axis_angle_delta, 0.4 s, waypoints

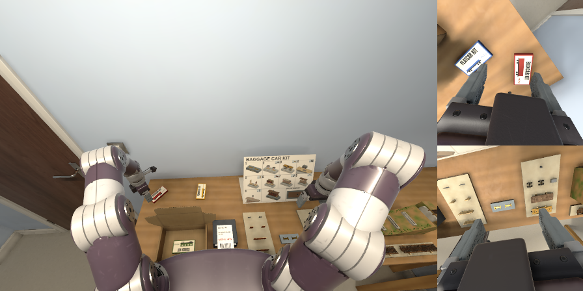R 323 -432 256, 0 0 -100, 0 -100 0, 94. L 474 364 143, 0 0 -100, 79 62 0, 76. Base. Camera 25 -5 917, 72 -4 -69, -6 -100 0

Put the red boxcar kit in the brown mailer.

right position: 0.0 0.0 0.0
left position: 6.9 -1.4 -4.6; rotation: -0.01 -0.09 1.00 10.6
base: 0.0 0.0 0.0
